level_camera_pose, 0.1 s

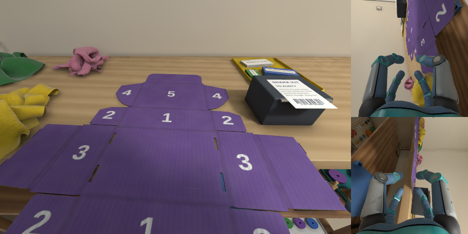R 264 231 62, -86 14 49, 26 -70 67, 39, tips 0 -27 123, 26 0 123, 0 26 123, -26 0 123. L -289 145 89, 72 22 66, 36 69 -63, 37, tips 0 27 122, 24 0 122, 0 -24 122, -24 0 122. Base. Head 0 40. Camera 233, 0 64 76, 100 0 0
R566558266414514549526430567039t500500500i500500500m500500500r500500500 L428536272572522566536569437037t500500500i500500500m500500500r500500500 B500500500 E500500

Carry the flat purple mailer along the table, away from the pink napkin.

R566558266414515549526430567040t500500501 L426544270574518565537570439037t500498500i499500500m500501500r501500500
